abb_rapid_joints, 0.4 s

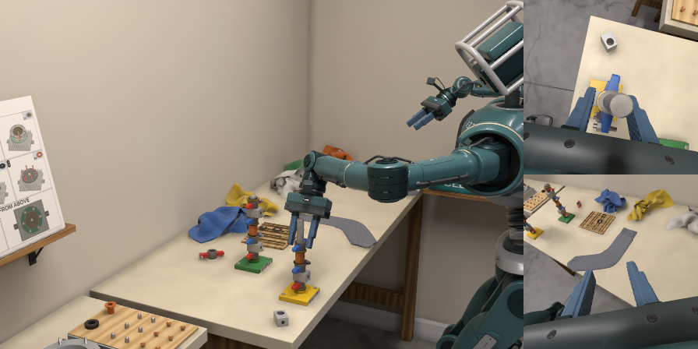R joints 67 118 -58 132 -46 42 -35, 358 -331 1147, 63 53 -57, 64 -76 -1, 43. L joints 90 59 -98 101 -114 102 130, 465 403 973, 2 50 -87, 100 -3 1, 41. Torso joints 418. Base. Camera -115 1796 1605, 42 -86 -29, -90 -44 0
T_ROB_R: MoveAbsJ [67.2,117.5,-58.2,131.7,-46.1,42.2,-35.3], vmax, fine, tool0;
T_ROB_R: g_MoveTo 43.0;
T_ROB_L: MoveAbsJ [90.4,58.9,-97.6,100.8,-114.1,102.0,129.6], vmax, fine, tool0;
T_ROB_L: g_MoveTo 40.6;
Set_torso [417.9];
Set_base [0.0,0.0,0.0];

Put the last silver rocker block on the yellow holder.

T_ROB_R: MoveAbsJ [67.2,117.6,-59.1,131.9,-46.2,41.6,-35.9], vmax, fine, tool0;
T_ROB_L: MoveAbsJ [97.0,57.3,-96.6,103.9,-109.7,107.5,128.7], vmax, fine, tool0;
Set_torso [422.3];
Set_base [0.1,0.2,0.0];
